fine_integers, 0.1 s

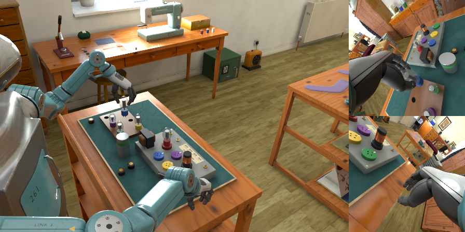R 581 60 104, 0 0 -100, 81 58 0, 32, tips 15 23 125, 21 70 126, 4 70 126. L 312 557 213, -1 1 -100, -98 19 1, 33, tips 15 -23 124, 22 -71 125, 4 -71 125. Base. Camera 419 -603 915, 9 82 -56, 100 -9 3
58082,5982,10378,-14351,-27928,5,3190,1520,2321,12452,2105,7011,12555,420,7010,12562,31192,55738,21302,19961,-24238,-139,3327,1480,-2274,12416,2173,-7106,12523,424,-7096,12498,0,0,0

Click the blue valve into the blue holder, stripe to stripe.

58084,5962,10386,-14347,-27926,3,3249,1537,2320,12458,2102,7068,12522,422,6957,12522,34252,51765,21501,16291,-26875,-7,1832,1635,-4132,11997,2089,-5839,12234,460,-6412,12304,1,0,1
